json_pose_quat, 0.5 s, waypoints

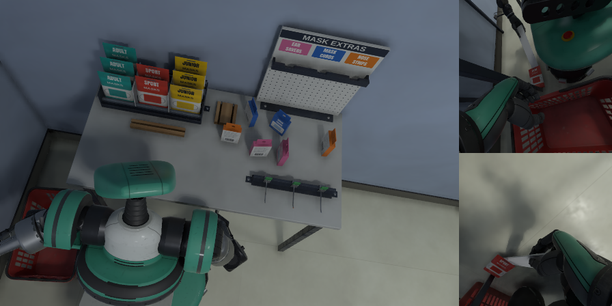R 360 -159 166, -6 91 -40, 5 -40 -91, 0, tips 16 41 123, 22 55 124, 5 55 125, -12 53 122, -27 54 109. L 214 370 358, -7 25 -97, -31 91 26, 31, tips 15 -24 125, 21 -70 125, 4 -69 125, -12 -69 121, -28 -72 110. Base. Camera -65 -170 2043, 41 -7 -91, 12 -98 13
{"right": {"position": [0.360, -0.159, 0.166], "rotation": [0.546, -0.837, -0.038, 0.010], "gripper": 0.000, "thumb": [0.016, 0.041, 0.123], "index": [0.022, 0.055, 0.124], "middle": [0.005, 0.055, 0.125], "ring": [-0.012, 0.053, 0.122], "little": [-0.027, 0.054, 0.109]}, "left": {"position": [0.214, 0.370, 0.358], "rotation": [0.014, 0.161, -0.978, -0.131], "gripper": 0.031, "thumb": [0.015, -0.024, 0.125], "index": [0.021, -0.070, 0.125], "middle": [0.004, -0.069, 0.125], "ring": [-0.012, -0.069, 0.121], "little": [-0.028, -0.072, 0.110]}, "base": [0.000, 0.000, 0.000]}

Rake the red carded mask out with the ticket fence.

{"right": {"position": [0.360, -0.146, 0.166], "rotation": [0.547, -0.836, -0.038, 0.010], "thumb": [0.015, 0.067, 0.110], "index": [0.020, 0.038, 0.116], "middle": [0.005, 0.051, 0.123], "ring": [-0.012, 0.048, 0.120]}, "left": {"middle": [0.004, -0.070, 0.125]}}
